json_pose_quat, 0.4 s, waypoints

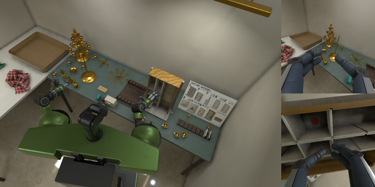R 624 -278 1049, 80 -59 7, -7 2 100, 13, tips 0 -15 145, 12 16 147, -12 14 147. L 502 436 1221, 91 25 -35, 26 -97 0, 34, tips 0 26 145, 12 -25 147, -12 -25 146. Base. Camera -217 -183 2276, 56 2 -83, 14 -99 6
{"right": {"position": [0.624, -0.278, 1.049], "rotation": [0.649, 0.611, 0.300, 0.339], "gripper": 0.013, "thumb": [0.000, -0.015, 0.145], "index": [0.012, 0.016, 0.147], "middle": [-0.012, 0.014, 0.147]}, "left": {"position": [0.502, 0.436, 1.221], "rotation": [0.077, -0.813, -0.107, -0.567], "gripper": 0.034, "thumb": [0.000, 0.026, 0.145], "index": [0.012, -0.025, 0.147], "middle": [-0.012, -0.025, 0.146]}, "base": [0.000, 0.000, 0.000]}

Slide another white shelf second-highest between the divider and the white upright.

{"right": {"position": [0.627, -0.279, 1.049], "rotation": [0.648, 0.612, 0.300, 0.339], "gripper": 0.011, "index": [0.012, 0.012, 0.146]}, "left": {"position": [0.501, 0.436, 1.221]}}
